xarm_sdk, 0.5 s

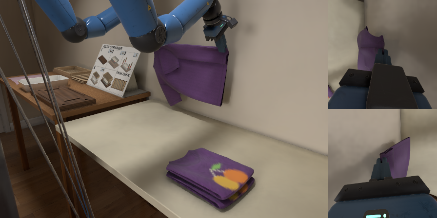R 707 -170 1111, 60 -1 -80, -80 1 -60, 4. L 712 213 1111, 61 -1 -79, 79 -1 61, 4. Base. Camera -163 -684 1199, 68 65 -34, 70 -72 1
right.set_servo_cartesian([707.4, -169.7, 1110.8, -142.8, 0.3, -90.8])
right.set_gripper_position(33)
left.set_servo_cartesian([712.1, 212.8, 1111.4, 142.6, 0.3, 89.1])
left.set_gripper_position(36)
base.move(0.0, 0.0, 0.0)

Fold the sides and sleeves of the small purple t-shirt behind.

right.set_servo_cartesian([707.4, -169.8, 1110.9, -142.8, 0.2, -90.8])
right.set_gripper_position(30)
left.set_servo_cartesian([712.1, 212.9, 1111.5, 142.5, 0.3, 89.2])
left.set_gripper_position(40)
base.move(0.0, -0.1, 0.0)
